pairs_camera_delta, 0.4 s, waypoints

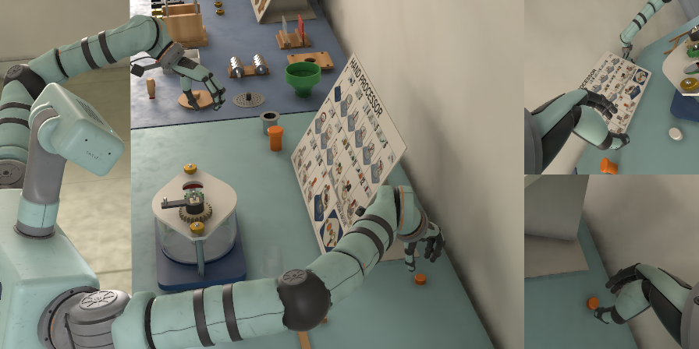R 304 164 1610, 4 84 54, 78 -37 50, 36, tips 13 15 104, 20 64 105, 5 63 105. L -121 -151 1844, 27 86 44, -88 4 47, 38, tips 13 -14 104, 20 -64 105, 5 -65 105. Base. Camera 1082, -4 -84 -55

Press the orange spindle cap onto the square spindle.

R: position x=+2 y=+33 z=+22 grip=+1 thumb thumb_x=+0 thumb_y=+0 thumb_z=+0 index index_x=+0 index_y=+1 index_z=+0 | L: position x=+0 y=+0 z=+0 grip=-1 thumb thumb_x=+1 thumb_y=+0 thumb_z=+0 index index_x=+0 index_y=+0 index_z=+0 | base forward=+0 left=+0 turn_left=+0.0
